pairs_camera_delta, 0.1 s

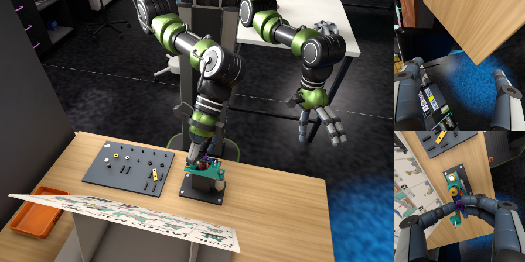R 15 62 662, -2 68 73, 50 -63 59, 10, tips 0 -14 129, 12 11 129, -12 15 132. L 339 21 713, 20 98 6, -21 -1 98, 126, tips 0 75 145, 12 -74 147, -12 -74 147. Base. Camera 1533, 1 -69 -72

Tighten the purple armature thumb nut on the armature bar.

R: position x=+0 y=-4 z=-4 grip=+2 thumb thumb_x=+0 thumb_y=-1 thumb_z=+0 index index_x=+0 index_y=+2 index_z=+1 middle middle_x=+0 middle_y=-1 middle_z=-1 | L: position x=+0 y=+0 z=+0 index index_x=+0 index_y=+0 index_z=+0 middle middle_x=+0 middle_y=+0 middle_z=+0 | base forward=+0 left=+0 turn_left=+0.0
